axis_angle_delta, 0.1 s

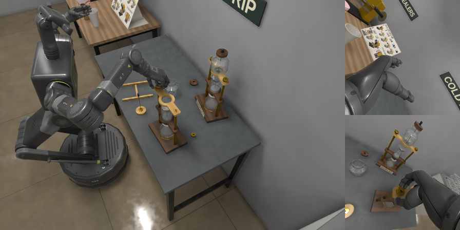R 521 -232 329, 0 0 -100, 100 -7 0, 34, tips 15 22 124, 24 71 125, 6 71 125, -10 40 64, -21 38 58. L 199 491 368, 95 -30 12, -31 -95 7, 96, tips 15 12 123, 21 -106 124, 4 -106 125, -13 -107 122, -28 -104 102. Base. Camera 402 -1025 1138, 14 59 -79, 97 -23 0

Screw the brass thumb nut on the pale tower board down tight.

right position: 0.0 0.0 0.1; rotation: 0.02 -0.01 1.00 27.5; thumb: -0.1 0.0 0.0; index: 0.0 -0.1 0.0; middle: 0.0 -0.1 0.0; ring: 0.0 0.0 0.1; little: 0.0 0.0 0.1
left position: 0.0 0.0 0.0; rotation: -0.28 -0.75 0.60 0.1
base: 0.0 0.0 0.0
